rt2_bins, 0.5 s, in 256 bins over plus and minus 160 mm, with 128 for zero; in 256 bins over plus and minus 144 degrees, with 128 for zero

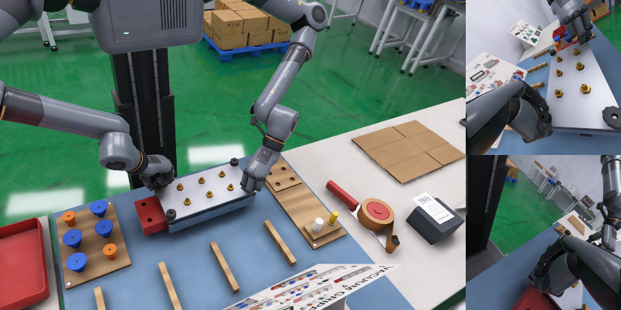R 306 -80 99, 0 0 -100, -24 97 0, 22, tips 17 27 124, 25 65 125, 6 65 126, -13 40 66. L 422 175 100, -1 0 -100, -51 86 1, 23, tips 16 -26 123, 25 -65 125, 6 -66 125, -13 -40 66. Base. Camera 937 -230 821, -62 39 -68, 46 88 9

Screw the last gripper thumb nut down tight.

0 129 128 128 128 128 137 247 132 160 112 127 113 121 128 113 120 128 128 125 129 128 129 128 128 137 248 133 93 110 127 145 120 128 144 119 128 128 126 128 128 128
